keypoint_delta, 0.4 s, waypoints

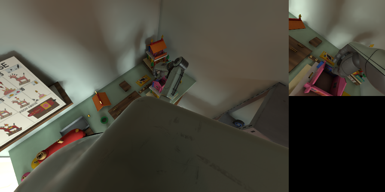R 109 707 576, -6 100 4, -69 -7 72, 16, tips 19 39 149, 30 74 150, 8 74 150, -14 49 79. Base. Head -66 61. Camera 909, 0 87 49, 100 0 0

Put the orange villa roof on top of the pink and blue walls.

R432476483514500496486499501t500494500i500505500m500506500r500500500
